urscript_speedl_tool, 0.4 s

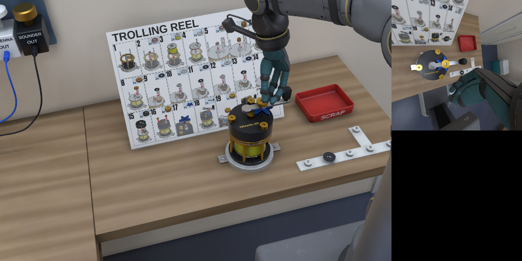R 115 602 692, -26 80 -54, 66 55 51, 4, tips 13 31 105, 20 47 106, 5 48 105. Base. Camera 1658, -4 70 71, 100 6 0

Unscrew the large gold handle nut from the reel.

speedl(in_tool([0.068, 0.041, -0.032, -0.52, 0.51, 1.04]), a=5)
rq_move(242)
set_thumb([0.000, 0.000, 0.000])
set_index([0.000, 0.000, 0.000])
set_middle([0.000, 0.000, 0.000])
set_base([0.000, 0.000, 0.000])
